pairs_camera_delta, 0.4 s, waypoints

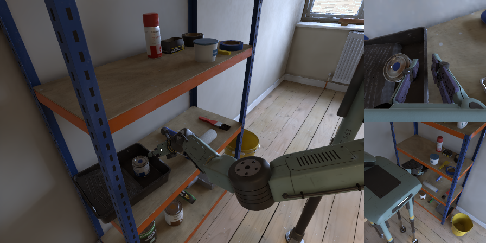R -129 149 999, -61 33 72, 72 -16 68, 30. Camera 739, -4 -84 -54

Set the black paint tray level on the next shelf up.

position x=-17 y=+24 z=+24 rotation rx=+0.0 ry=+0.0 rz=+0.0
